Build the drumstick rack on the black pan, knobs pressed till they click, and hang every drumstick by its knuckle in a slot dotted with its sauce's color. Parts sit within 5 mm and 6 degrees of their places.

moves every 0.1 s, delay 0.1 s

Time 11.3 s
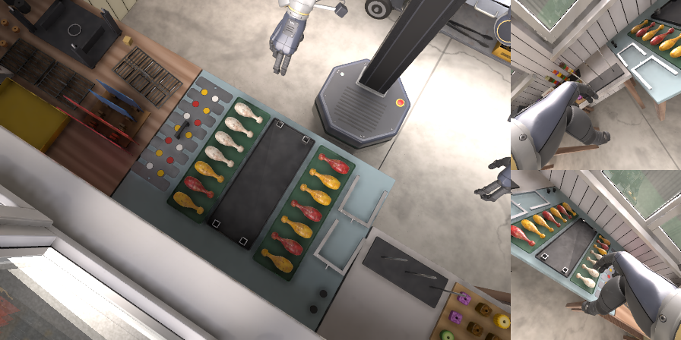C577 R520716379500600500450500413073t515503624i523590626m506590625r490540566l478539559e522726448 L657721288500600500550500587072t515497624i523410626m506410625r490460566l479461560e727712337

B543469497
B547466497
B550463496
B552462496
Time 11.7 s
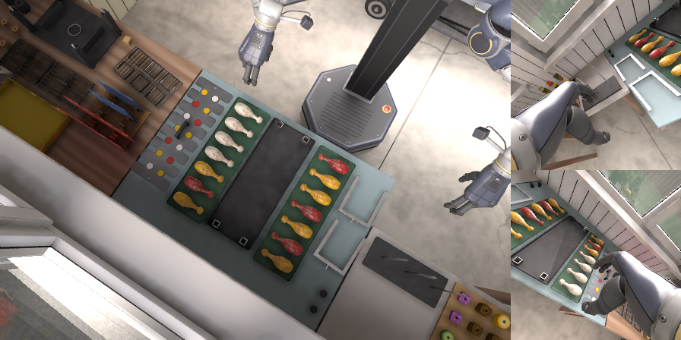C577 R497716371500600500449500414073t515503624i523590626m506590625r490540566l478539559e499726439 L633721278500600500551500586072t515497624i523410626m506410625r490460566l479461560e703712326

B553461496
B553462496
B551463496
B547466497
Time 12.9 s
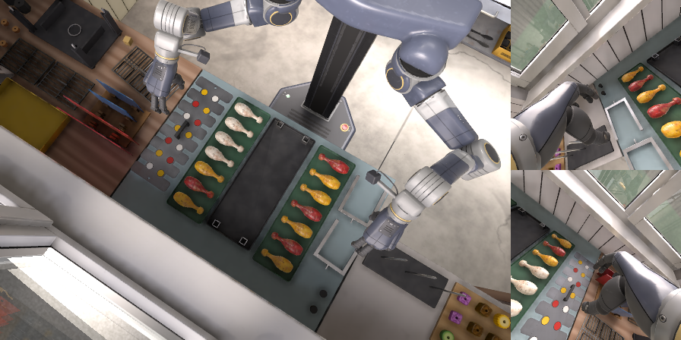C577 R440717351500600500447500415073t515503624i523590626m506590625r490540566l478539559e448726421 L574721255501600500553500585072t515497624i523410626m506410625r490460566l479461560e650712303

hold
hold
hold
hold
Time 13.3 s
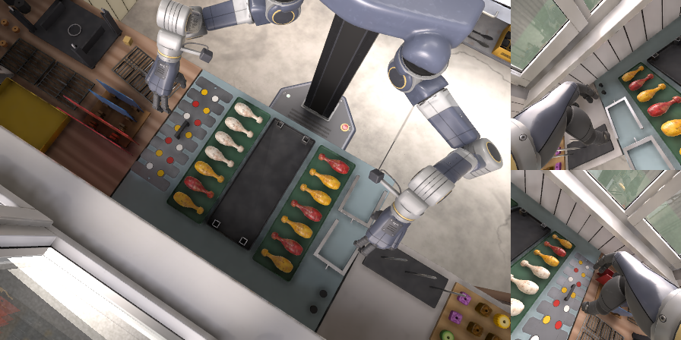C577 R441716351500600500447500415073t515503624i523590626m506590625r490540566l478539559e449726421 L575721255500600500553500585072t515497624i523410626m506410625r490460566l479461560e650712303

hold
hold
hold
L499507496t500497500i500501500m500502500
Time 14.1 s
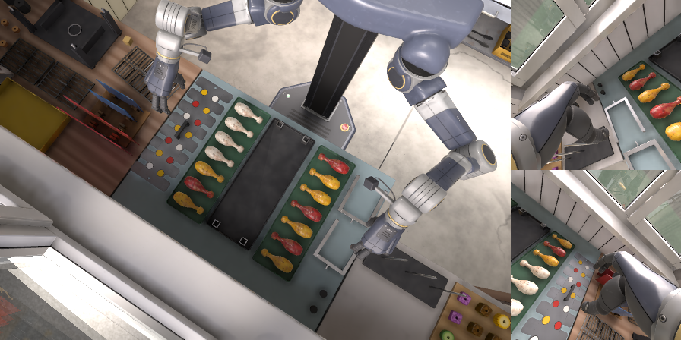C577 R441716351500600500447500415073t515503624i523590626m506590625r490540566l478539559e448726421 L574730250501600500554500584052t515487624i523419626m506420625r490460566l479461560e648719303

L496541476t501486498i500507499m500506499r500500499l500500499e495518502
L496542476499501500500t500501500i500503500m500502500r499500500l501500500
L496542477499501500500t500495499i500505499m500504499
L496542476500501501500t502476493i499515497m500513496r500499498l500500498
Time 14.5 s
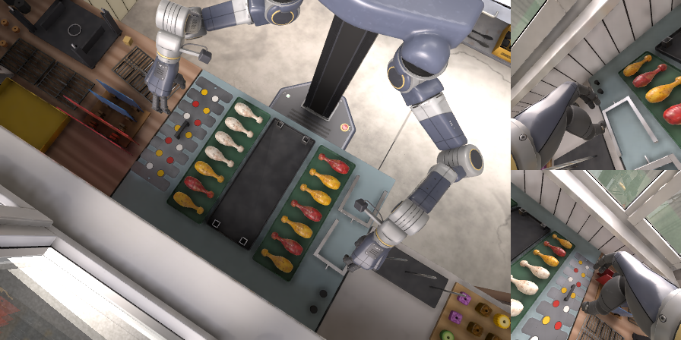C577 R441716351500600500447500415073t515503624i523590626m506590625r490540566l478539559e448726421 L572752237501600500556499583036t515478624i523427625m506427624r490460566l479461559e645727304

L496542476500501501500t500493499i500504499m500503499r500499500l500500499
L497540477499501500500t499508502i500495501m500496502r500500501l500500501e487511498
L497536480499501500500i501491502
L498527485
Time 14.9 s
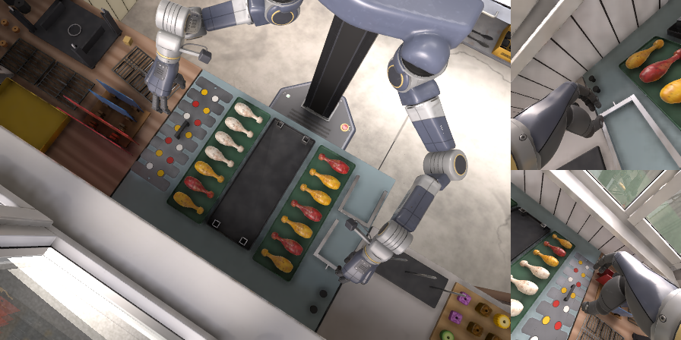C577 R441716351500600500447500415073t515503624i523590626m506590625r490540566l478539559e448726421 L570770227500600501557499582032t515476624i523429625m506429625r490460566l479461560e639732303

L498518490
L499508495t500501500
hold
hold
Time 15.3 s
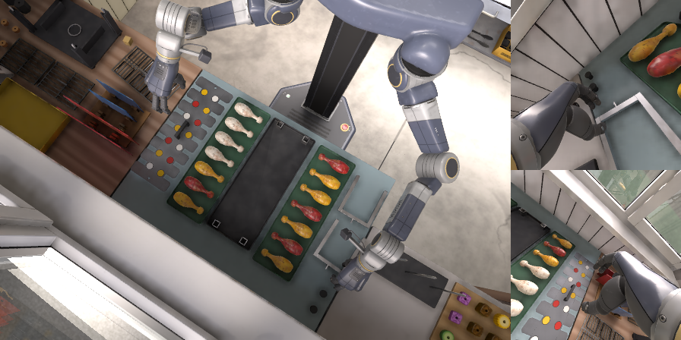C577 R441716351500600500447500415073t515503624i523590626m506590625r490540566l478539559e448726421 L569775224500600500557500582036t515479624i524428625m506428625r490460566l479461560e636734303

hold
hold
Rt500510500i500492500m500492500 L500506502t500495500i500505500m500505500
Rt500513500i500489500m500488500 L500512502500501500500
Rt500513500i500489500m500488500 L500514502t500495500i500505500m500505500
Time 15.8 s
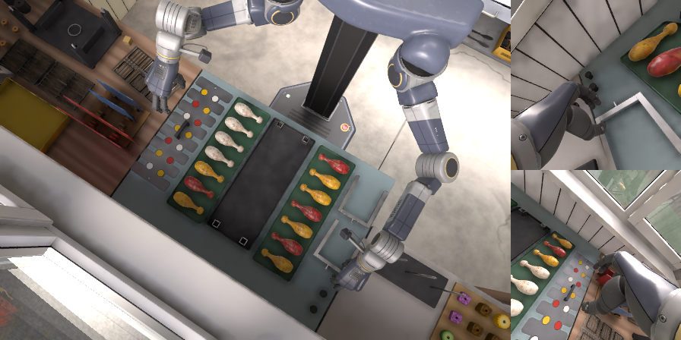C577 R441716351500600500447500415058t515510624i523584626m506583625r490540566l478539559e448726421 L569778224500600500558500582029t515475624i524432625m506431625r490460566l479461560e636736303

Rt500505500i500493500 L500512502t500496500i500505500m500505500
Rt501515498i500493499m500494499r500500499l501500499 L500507502499500500500t500496500i500505500m500505500
Rt500501500i500497500m500498500r500501500l501500500 Lt500496500i500505500m500505500
Rt500502500i500497500m500497500r500500501 L501500501t500495500i500505500m500505500
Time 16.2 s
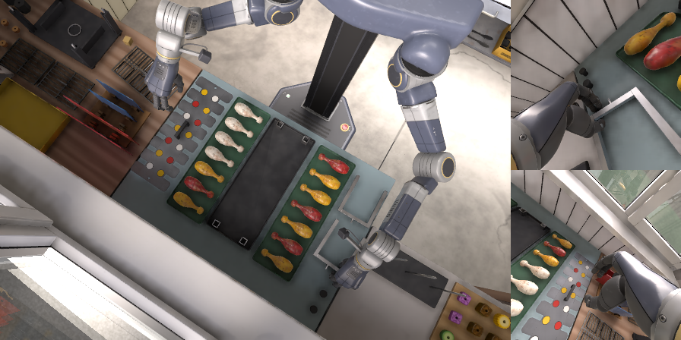C577 R441716351500600500447500415037t515523623i523575625m506575624r490540565l479539559e448726421 L569781224500600500558500581019t515471624i524437625m506437625r490460566l479461560e636737304

Rt501517496i499489498m500490498r500500499l500500499 Lt500495500i500505500m500505500
Rt500500501i500499500m500499501r500499500l500500501 Lt500495500i500505500m500505500
Rt500496501r499500500 Lt500494500i500506500m500505500
Ri501505501r500500501 Lt500494500i500506500m500505500
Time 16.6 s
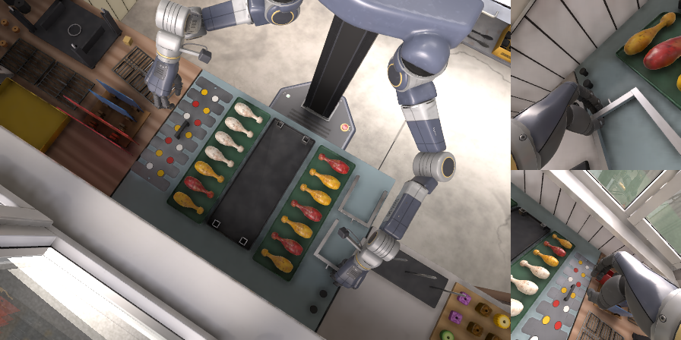C577 R441716351500600500447500415033t515524624i523572625m506572625r490540566l479539559e448726421 L569781224500600500558500581010t515468625i524443626m506443626r490460566l479461560e636737304

Rm500501500 Lt501488496i499506498m500505497r500500499l500500499
Rt500499500 Lt504465483i496516492m499515491r500500497l500500498
Lt509448464i493526485m498524483l501500497
Lt510445458i493529482m498527481r500500497
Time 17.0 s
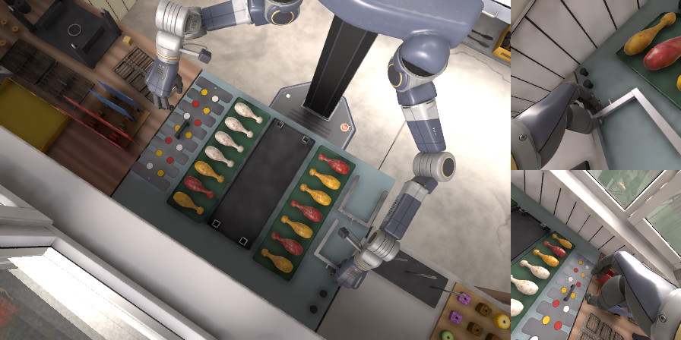C577 R441716351500600500447500415038t515520624i524573625m506573625r490540566l479539560e448726421 L569781224500600500558500581005t515465624i524444625m505444625r490460564l478461558e636737304

Li492530482m499528481r500500497l501499497
L501496501498500502500r500500497
L502493502496500503500r500500497l501499498
L502490502494500504500r500500497l500500498e510503507
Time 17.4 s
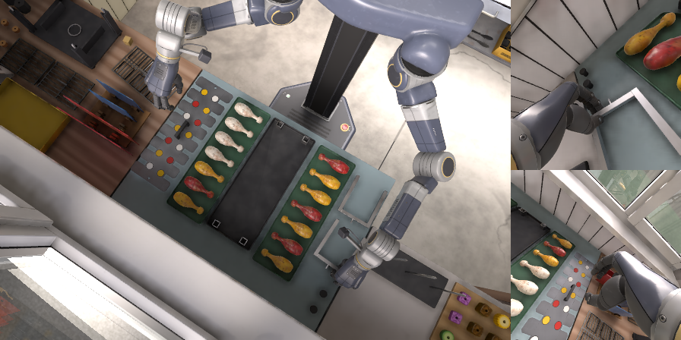C577 R441716351500600500447500415038t515520624i524573625m506573625r490540566l479539560e448726421 L569780224498600497558504581005t515464624i524444625m506444625r490460561l479460555e637739306

L501488503493500505500
L502484504492500506500r500499497l500500498
L502479506492500506500
L499468506493499505500
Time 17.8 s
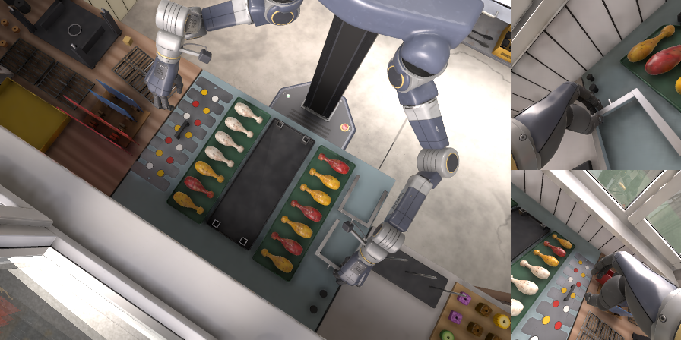C577 R441716351500600500447500415038t515520624i524573625m506573625r490540566l479539560e448726421 L570775225491599486557517580005t515464624i524445625m506444625r490460558l478460553e643742310

R501499500 L495457507494498503500r500499499l500499499
R506498493500499500500e498493499 L490453512492497503500e505491497
R511497485500498500500e496486497 L484455517490496504500
R518495475500496500500e494477495 L480464522488495504500i492530482r500499499l500499499
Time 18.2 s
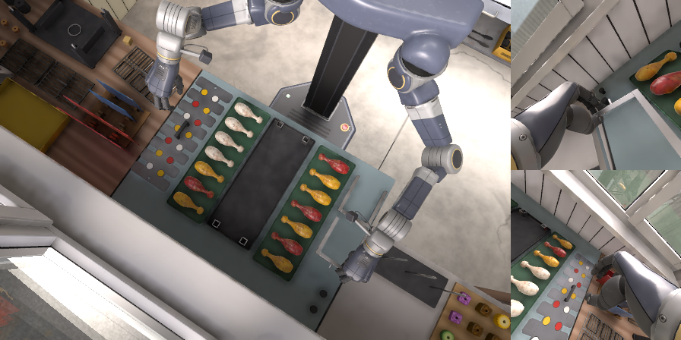C577 R442716349500600500448500414038t515520624i524573625m506573625r490540566l479539560e448723420 L566757229486595474553530579005t515464624i524445625m506444625r490459557l478459552e645740311

R524494467500495500500e493468492 L476471525485494505500
R527493462499494500500e496472481 L474475526485493506500
R528493460499494500500e500481469 L473476525485493506500
R528493459500494500500 L473477525485493505500
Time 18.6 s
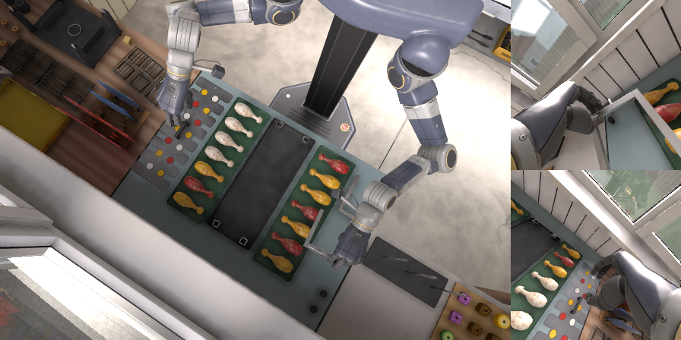C577 R454713331500600500456500410038t515520624i524573625m506573625r490540566l479539560e446711412 L553742240482584449540554574005t515464624i524445625m506444625r490458556l478458551e639748313

R528492459499494500500 L474479526484493505500
R529492460499494500500 L475480526484494506500
R529493460499494500500 L474481526484495506500
R529493460499494500500e513485464 L474483526484496506500
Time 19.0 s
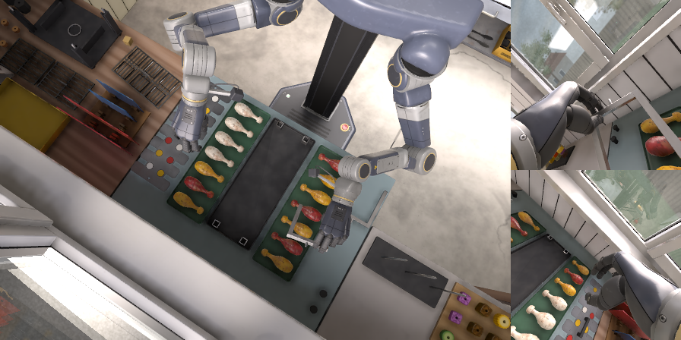C577 R467710312500600500465500406038t515520624i524573625m506573625r490540566l479539560e450705394 L541733250480568429528573562005t515464624i524445625m506444625r490458556l478458551e627756315

R528493460500494500500 L475485526484496506500
R528492460499494500500 L475487526483496506500e478508504
R529493460499494500500 L475488525483497506500e479504502
R530494462499495501500 L475490525483498506500e479503501
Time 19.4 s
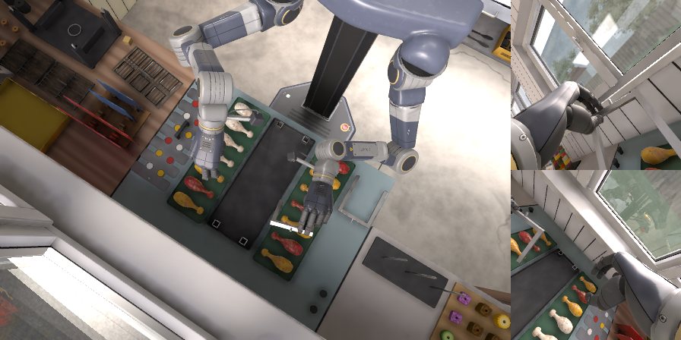C577 R478707296500600501473501404038t515520624i524573625m506573625r490540566l479539560e458698378 L531727260479549415519587545005t515464624i524445625m506444625r490458556l478458551e617760318

R532496466499496501500 L475491525483498507500e478502499
R534499474499497500500 L475491525483498507500e477499497
R533503483499498500500 L475491525483498506500e476496495
R527504491499499500500 L476491524484499506500e475494495
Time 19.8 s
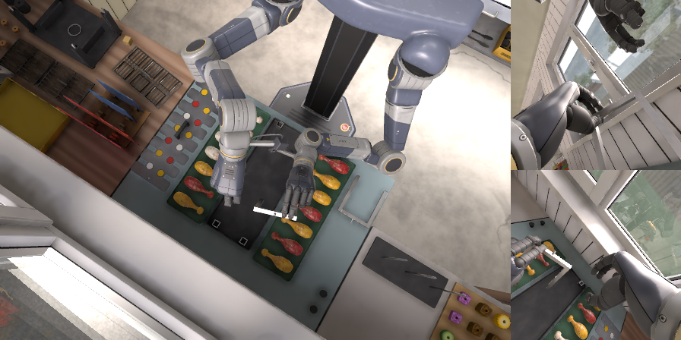C577 R492707282500600500478500402038t515520624i524573625m506573625r490540566l479539560e468695367 L520723270479523405509597522005t515464624i524445625m506444625r490458556l478458551e607760317

R520503496 L478492522485499506500e476493495
R511502499 L483494517488499504500
L489496512492499503500
L495497506
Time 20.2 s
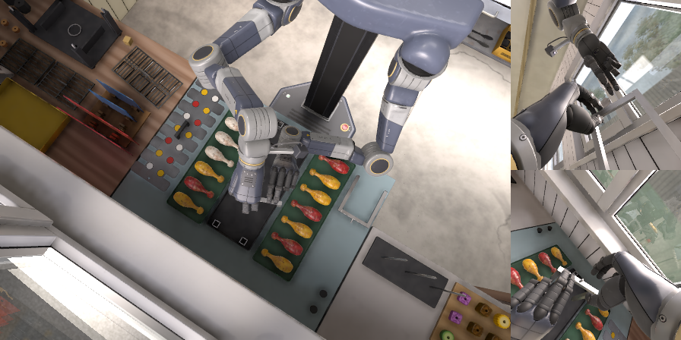C577 R499708279500600500479500402038t515520624i524573625m506573625r490540566l479539560e470695365 L511719278479502402501600502005t515464624i524445625m506444625r490458556l478458551e598758315

hold
hold
hold
hold
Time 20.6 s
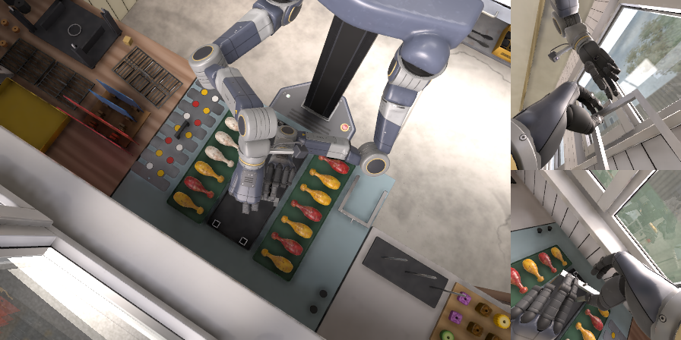C577 R499708279500600500479500402038t515520624i524573625m506573625r490540566l479539560e470695365 L510719279479500402500600500005t515464624i524445625m506444625r490458556l478458551e597758315

hold
hold
L501500501
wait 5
Lt511447459i492531481r499499500
hold
hold
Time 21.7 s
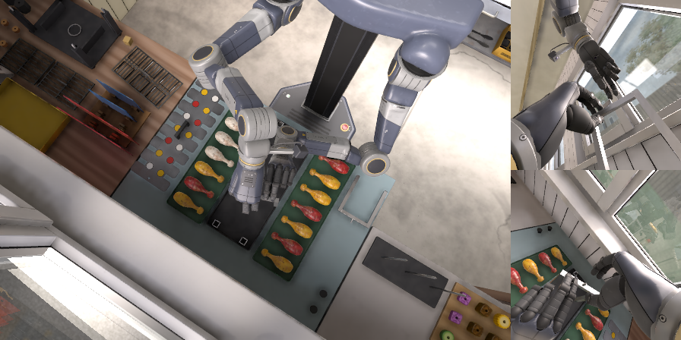C577 R499708279500600500479500402038t515520624i524573625m506573625r490540566l479539560e470696365 L510719279479500402500600500005t515464624i524445625m506444625r490457556l478458551e598758315

R501508501502500498500t500505500i500495500m500495500
R502518500503499496500
R502523500t500505500i500495500m500495500
R501520501500500499500t500504499m500498499r500500499l500500499
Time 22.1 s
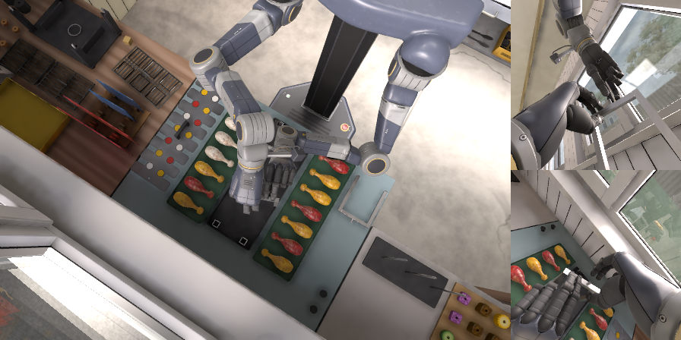C577 R499715279504600503480503402028t515525624i524568625m506568625r490540566l479539560e470700365 L510719279479501402500600500005t515464624i524445625m506444625r489457556l478458551e598758315

R501511502t501514497i499493499m500494498r500500498l500500498
Rt500504499i500498499m500498499r500500499l500500499 L501498501
Rt501512497i499493498m500494498r500501498l500500498
Rt499493502i500503501m500502502r500500501l500500501
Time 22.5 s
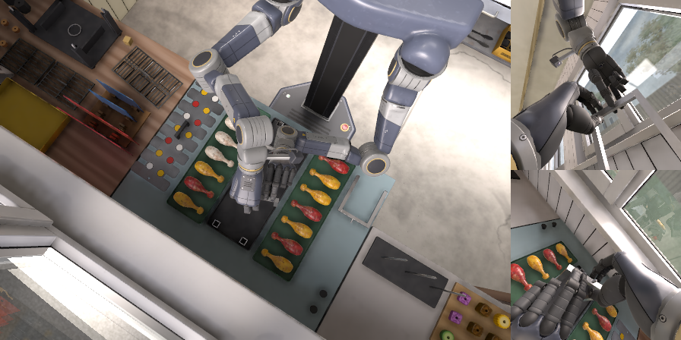C577 R499718279504600502480503402012t516536622i523562624m506563623r490540564l478539558e469702365 L510719279479500402500600500005t515464624i524445625m506444625r489457556l478458551e598758315

Rt500502502i498494500m498493501
Rt501510501i498494500m498492500
Rt502512499i499494500m499491498
Rt501511498i499493499m500490496
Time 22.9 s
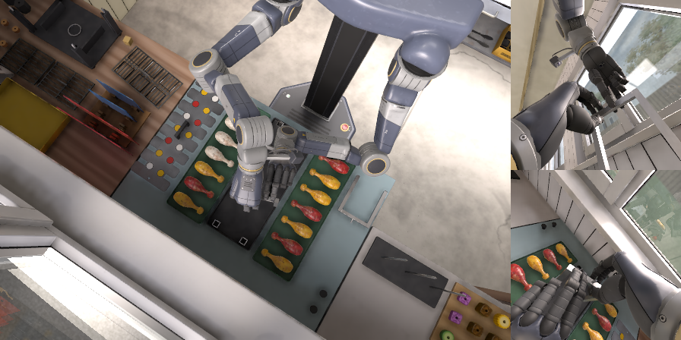C577 R499718279504600502480503402008t516536625i522560625m504559625r490540566l478539559e469702365 L510719279479500402500600500005t515464624i524445625m506444625r489457556l478458551e598758315

R501500501t502516495i499493499m500489495
Rt502521492i499492498
Rt503526490i499491498
Rt503528489
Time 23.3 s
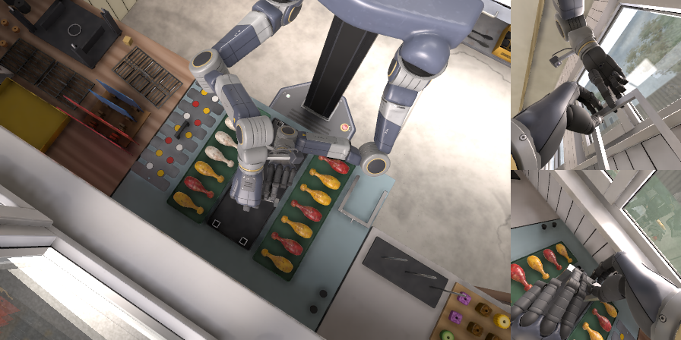C577 R500718279504600502480503402007t515537625i521559626m503558625r490540566l478539559e469702365 L510719279479501402500600500005t515464624i524445625m506444625r489457556l478458551e598758315

Rt503529488
Rt503529487
hold
hold
L501499502t505468485i496517492m499516491
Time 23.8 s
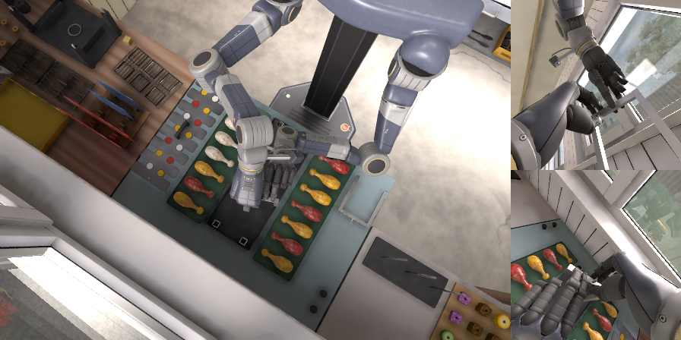C577 R500718279504600502480503402006t515538625i521560627m503559625r490540566l478539559e469702365 L510719279479501402500600501005t515464624i524445625m506444625r489457556l478458551e598758315

L501499503t500501500i500501500m500501500
Lt500501500i500498500m500499500
Lt500501500i499497500m500497500
Lt500501499i500496500m500496500
L501500503t500506499i500492500m500492500r500501502l500501501
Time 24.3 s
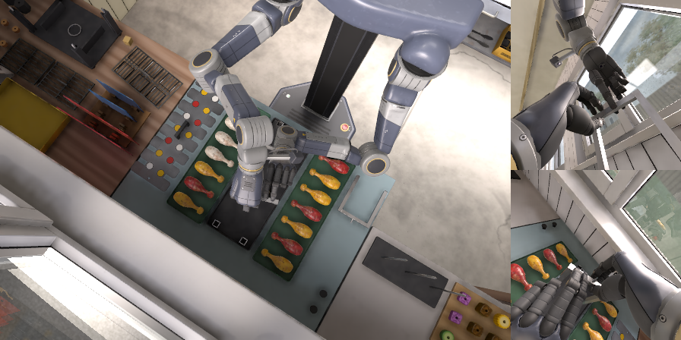C577 R499718279504600502480503402006t516540624i521562627m503560625r490540566l478539559e469702365 L510719279479500402500600500011t515468624i524442625m506441625r489457556l478458551e598758315

L503500511t500513500i500486500m500486500r500500504l501502505
L507499519501501500500t500510500i499488500m500489500r500502506l500501503
L519499518506503498500r500501503l501501506
L531498511511505496500t500501500m500498500r501502504l501501504
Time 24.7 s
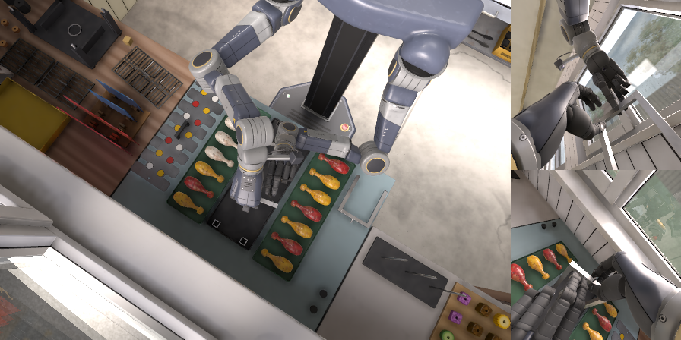C577 R499718279504600502480503402006t517540624i521562627m503560625r490540566l478539559e469702365 L512719285478502402501600502034t515479624i524429625m506429625r490459561l478460555e601761318

L537497501514506495500r501502503e538511512
L538497492516507495500r500501503l500500502e539508511
L538497489516507494500r500500502l500500501e538505512
L537496489516507494500l500500501e536502511
